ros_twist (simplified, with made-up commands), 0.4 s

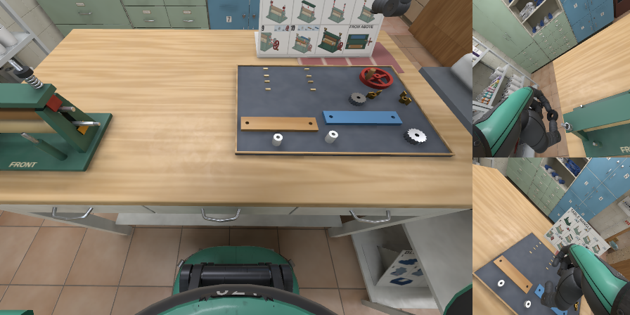R 463 -167 279, 1 0 -100, 98 18 1, 18, tips 16 23 107, 17 70 107, 6 43 74, -10 40 66, -21 39 60. L 441 623 255, 1 0 -100, -97 -24 -1, 9, tips 18 -29 107, 18 -63 108, 6 -45 63, -10 -43 56, -22 -42 51. Base. Head 0 46. Camera 180 0 378, 50 0 -87, 0 -100 0

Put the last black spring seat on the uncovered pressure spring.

right_twist: {linear: {x: 0.000, y: 0.000, z: 0.000}, angular: {x: 0.00, y: 0.00, z: 0.00}}
right_gripper: {position: 0.019}
right_thumb: {thumb_x: 0.000, thumb_y: 0.000, thumb_z: 0.000}
right_index: {index_x: 0.000, index_y: 0.000, index_z: 0.000}
right_middle: {middle_x: 0.000, middle_y: 0.000, middle_z: 0.000}
right_ring: {ring_x: 0.000, ring_y: 0.000, ring_z: 0.000}
right_little: {little_x: 0.000, little_y: 0.000, little_z: 0.000}
left_twist: {linear: {x: -0.002, y: 0.004, z: -0.012}, angular: {x: -0.01, y: 0.00, z: 0.00}}
left_gripper: {position: 0.007}
left_thumb: {thumb_x: 0.000, thumb_y: 0.000, thumb_z: 0.000}
left_index: {index_x: -0.001, index_y: -0.002, index_z: 0.001}
left_middle: {middle_x: 0.000, middle_y: 0.000, middle_z: 0.005}
left_ring: {ring_x: 0.000, ring_y: 0.001, ring_z: 0.003}
left_little: {little_x: 0.002, little_y: 0.003, little_z: 0.004}
cmd_vel: {linear: {x: 0.000, y: 0.000}, angular: {z: 0.000}}
head: {pan: 0.00, tilt: 0.00}
